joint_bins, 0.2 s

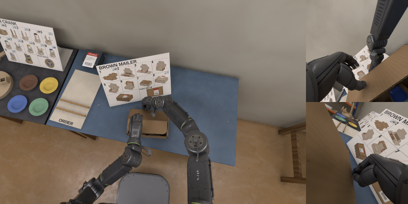R joints 77 8 -110 45 131 -37 -37, 609 29 76, -17 12 -98, 55 84 0, 0, tips 12 38 100, 20 43 106, 3 38 104, -10 38 102, -23 40 92. L joints 8 8 -43 127 139 70 -137, 486 35 219, 64 1 -77, -77 -2 -64, 45, tips 13 -11 104, 18 -69 105, 3 -70 105, -11 -70 102, -23 -70 92. Torso joints 783. Base. Camera 262 -45 1098, 36 3 -93, 10 -100 1

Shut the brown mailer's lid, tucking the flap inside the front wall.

128 128 128 127 128 128 128 1 128 128 128 128 128 128 128 128 128 128 128 128 128 128 128 121 132 126 125 121 121 137 124 128 129 128 128 128 128 128 128 129 128 128 128 128 129 128 128 128 128 128
